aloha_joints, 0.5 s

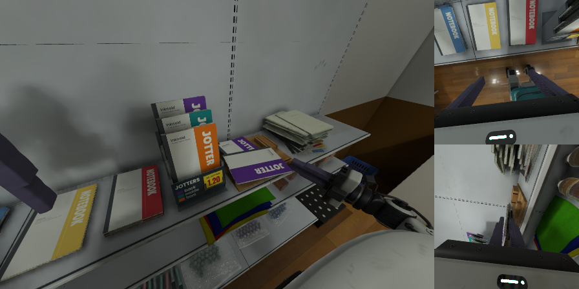R joints 122 147 -134 112 -20 39 -18, 356 -474 43, 96 27 0, 0 0 -100, 16. L joints 149 39 -109 107 -43 97 -117, 334 166 263, 0 0 -100, 0 -100 0, 128. Torso joints 393. Base. Head -28 36. Camera 147 -41 418, 71 -38 -59, -47 -88 0
[2.592, 0.686, -1.910, 1.868, -0.745, 1.699, -2.043, 1.00, 2.122, 2.570, -2.338, 1.952, -0.345, 0.677, -0.318, 0.12, 0.393, 0.000, 0.000, 0.000, -0.486, 0.633]

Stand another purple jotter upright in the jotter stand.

[2.592, 0.686, -1.909, 1.867, -0.744, 1.700, -2.043, 1.00, 2.072, 2.530, -2.386, 2.015, -0.229, 0.593, -0.436, 0.12, 0.393, 0.000, 0.000, 0.000, -0.485, 0.633]
